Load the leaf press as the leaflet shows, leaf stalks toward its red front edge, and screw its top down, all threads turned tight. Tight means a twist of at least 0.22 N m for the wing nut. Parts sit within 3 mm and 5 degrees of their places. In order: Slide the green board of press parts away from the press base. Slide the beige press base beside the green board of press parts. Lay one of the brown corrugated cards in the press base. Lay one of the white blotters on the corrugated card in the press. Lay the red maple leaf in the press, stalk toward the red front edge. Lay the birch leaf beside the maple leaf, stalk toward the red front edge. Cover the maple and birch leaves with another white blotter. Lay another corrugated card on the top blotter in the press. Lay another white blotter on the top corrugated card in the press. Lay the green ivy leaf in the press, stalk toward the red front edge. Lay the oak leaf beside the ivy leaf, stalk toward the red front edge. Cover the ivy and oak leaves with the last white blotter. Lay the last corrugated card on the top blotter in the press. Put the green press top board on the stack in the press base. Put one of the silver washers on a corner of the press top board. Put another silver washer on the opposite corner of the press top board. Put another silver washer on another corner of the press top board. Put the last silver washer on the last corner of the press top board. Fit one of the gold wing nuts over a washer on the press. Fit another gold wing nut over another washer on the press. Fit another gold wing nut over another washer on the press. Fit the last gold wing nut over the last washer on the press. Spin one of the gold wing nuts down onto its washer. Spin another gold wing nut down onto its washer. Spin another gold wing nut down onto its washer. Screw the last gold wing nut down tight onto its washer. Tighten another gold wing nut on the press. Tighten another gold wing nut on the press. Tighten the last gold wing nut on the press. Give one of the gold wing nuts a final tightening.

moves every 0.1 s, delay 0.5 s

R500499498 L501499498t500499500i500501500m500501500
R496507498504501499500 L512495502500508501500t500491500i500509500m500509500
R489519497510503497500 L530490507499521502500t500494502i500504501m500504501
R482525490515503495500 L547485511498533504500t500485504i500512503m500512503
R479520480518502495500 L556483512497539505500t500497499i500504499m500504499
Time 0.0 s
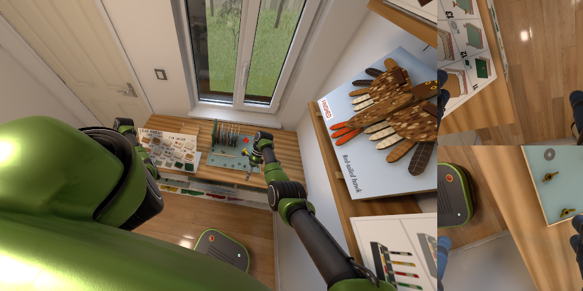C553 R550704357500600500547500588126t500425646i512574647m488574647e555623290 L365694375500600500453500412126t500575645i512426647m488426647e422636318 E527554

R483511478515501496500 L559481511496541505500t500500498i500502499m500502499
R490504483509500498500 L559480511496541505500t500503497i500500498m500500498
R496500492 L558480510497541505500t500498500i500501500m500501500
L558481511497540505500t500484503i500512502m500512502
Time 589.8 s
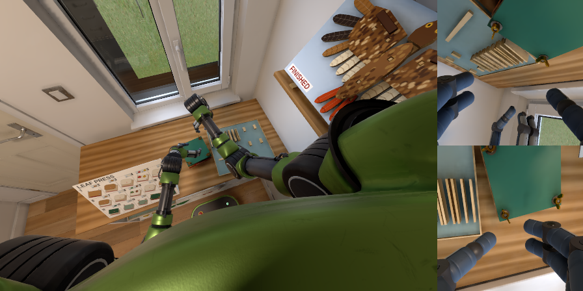C564 R473690373476597494409476465030t500476645i512523647m488524647e521643301 L461692342549569553418517554078t500549646i512453647m488453646e440652217 E480564

done
